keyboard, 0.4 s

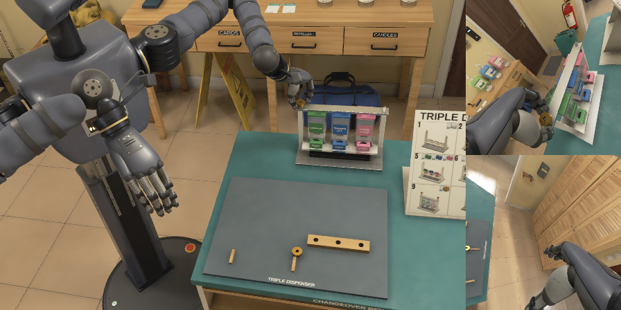R -234 678 624, 0 100 0, 64 0 -77, 96, tips 15 -12 123, 21 106 124, 4 106 125, -13 107 122, -28 104 102. L 96 910 1139, 0 100 -2, -79 -1 -61, 30, tips 15 -25 124, 24 -69 126, 6 -69 126, -10 -40 66, -22 -39 60. Base. Camera 1123, -8 70 71, 99 12 0

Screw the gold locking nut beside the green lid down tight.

L> d1 s1 q25 x23 thumb 0 -2 -1 index -1 -1 0
